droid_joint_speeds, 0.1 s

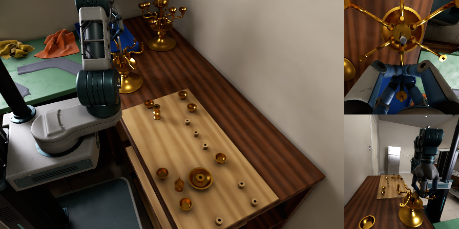R joints -4 -70 36 66 -6 76 -70, 345 477 224, -2 4 -100, -86 51 3, 1, tips 0 -10 155, 10 0 155, 0 10 155, -10 0 155. Torso joints 591. Base. Camera 224 -656 853, 24 65 -72, 94 -35 -1

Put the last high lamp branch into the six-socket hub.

[0.02, -0.03, 0.03, 0.05, 0.02, -0.08, -0.02, 1.00, 0.000, 0.000, 0.000, 0.000, 0.000, 0.000, 0.000, 0.000, 0.000, 0.000, 0.000, 0.000, 0.000, 0.000, 0.000, 0.00]
